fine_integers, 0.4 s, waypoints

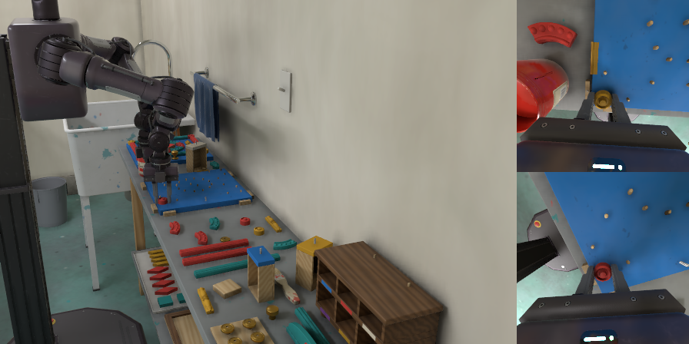R 344 -64 32, 0 0 -100, 96 -27 0, 30. L 344 172 35, 0 0 -100, -1 -100 0, 30. Base. Camera 55 -1684 719, 34 88 -34, 93 -36 0
34371,-6393,3206,24994,19029,-39,3041,34384,17160,3470,31391,-147,44,3045,0,0,0

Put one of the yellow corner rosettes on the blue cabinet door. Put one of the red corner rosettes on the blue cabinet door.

34361,-6435,3198,24999,19027,-40,1,34377,17155,2975,31307,-145,-60,32,-2,-7,5
